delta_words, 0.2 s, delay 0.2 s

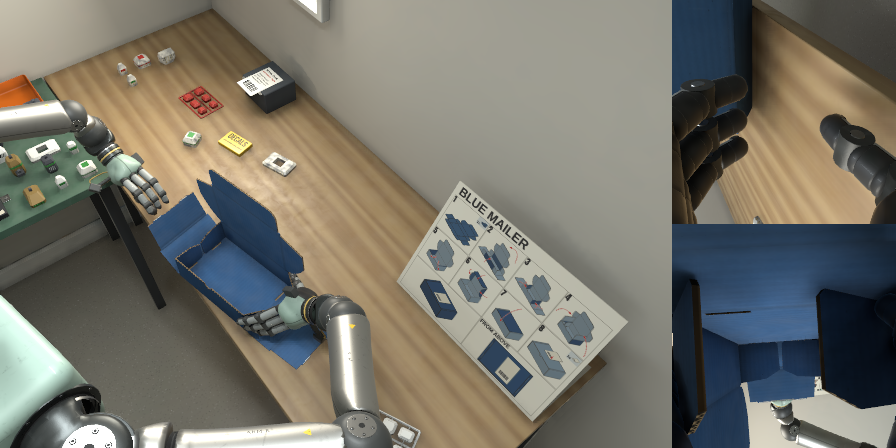R -148 1166 651, -65 60 46, -58 -1 -81, 126, tips 0 -80 143, 23 64 148, 0 78 144, -23 83 141. L -455 1138 907, 62 57 -54, -43 82 37, 47, tips 0 33 145, 23 -32 147, 0 -32 146, -23 -32 147. Base. Camera 1200, 0 80 60, 100 0 0

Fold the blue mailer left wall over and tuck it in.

R left 1 down 5 near 1 tipaway 0 close 1t500506503i500501500m500500500r500495503 L right 9 up 2 near 7 tipaway 0 open 3t500501500i500498500m500499500r500498500 B500500500
